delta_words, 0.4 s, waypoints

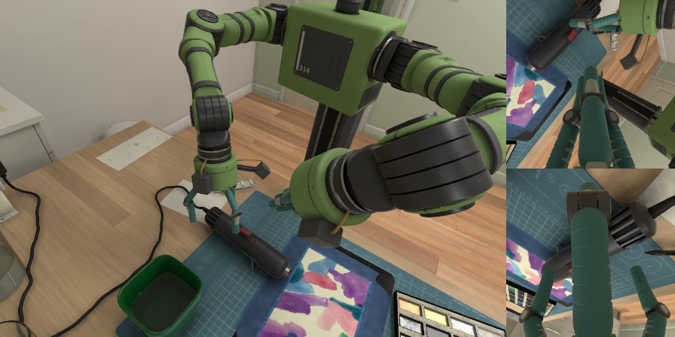R -33 468 371, 10 96 -26, -60 26 76, 102. L 65 303 277, -35 79 51, -61 -60 51, 2. Camera 544, 5 65 76, 100 -8 0

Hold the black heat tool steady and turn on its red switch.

R right 4 down 4 away 9 cw 10 L down 17 away 5 tipaway 11 ccw 12 tipright 10 close 2
